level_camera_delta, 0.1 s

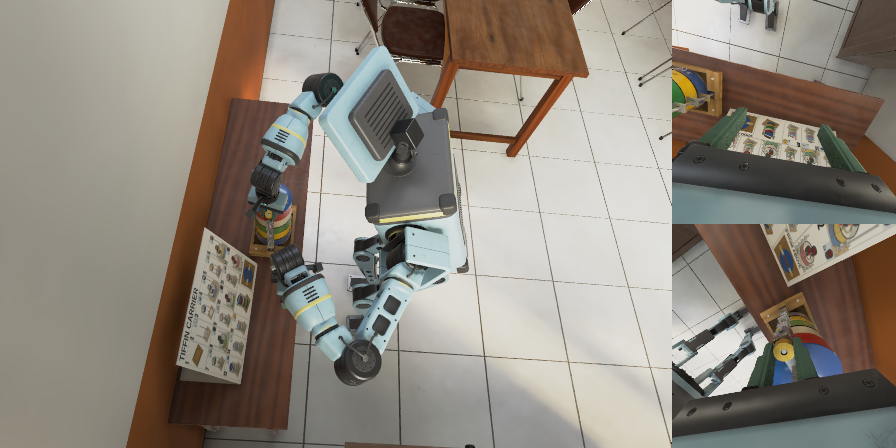R -86 1306 721, 0 100 0, -96 0 28, 25. L -16 1317 481, 1 100 1, -4 1 -100, 100. Base. Camera 1586, 9 88 47, 100 -10 0

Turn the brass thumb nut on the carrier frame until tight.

R501501501500500500492 L500500500 B500500500
